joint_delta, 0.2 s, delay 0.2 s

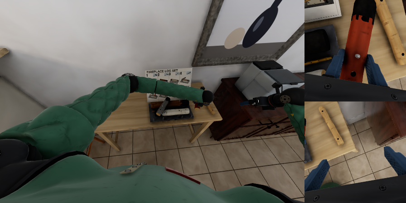R joints -8 53 15 123 -127 85 13, 620 -552 1063, 47 4 -88, 9 -100 0, 110. L joints 67 2 -98 86 -141 75 83, 720 -289 891, 44 -8 -89, -19 -98 0, 41. Torso joints 852. Base. Head 9 52. Camera 137 3 1604, 60 10 -79, 16 -99 -1

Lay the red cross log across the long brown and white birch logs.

R499500500500500499500500 L533536483538547409345490 B500500500
